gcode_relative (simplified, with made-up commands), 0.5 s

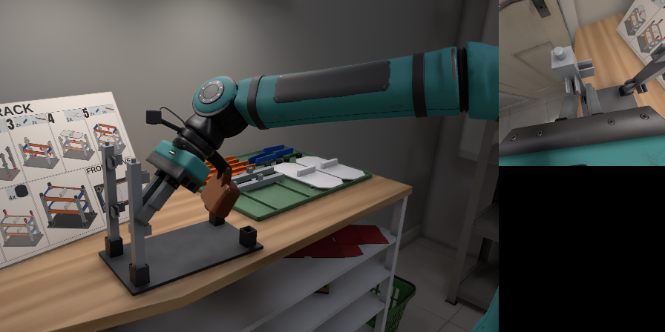R 612 120 138, 35 61 -71, 87 -50 0, 16. Camera 220 653 446, 34 -88 -33, -93 -38 4

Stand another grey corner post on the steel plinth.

G91 G1 X0.9 Y0.2 Z-0.5 A0.0 B0.0 C0.0 S31.2
